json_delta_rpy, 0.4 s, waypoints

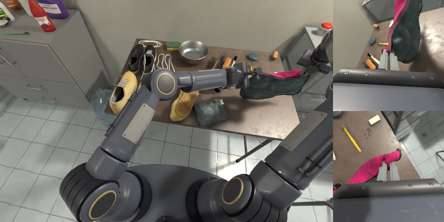R 612 -582 971, 31 -28 -91, -56 -83 7, 6. L 629 -360 921, 57 -68 -47, -76 -20 -62, 3. Camera 42 3 1492, 52 4 -85, 8 -100 0

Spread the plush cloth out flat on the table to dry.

{"right": {"position": {"x": 20.8, "y": -16.2, "z": -24.6}, "rotation": {"roll": -4.3, "pitch": 1.4, "yaw": 18.1}}, "left": {"position": {"x": 20.9, "y": -5.6, "z": 9.4}, "rotation": {"roll": 4.3, "pitch": -4.2, "yaw": -4.4}, "grip": 0.04}}
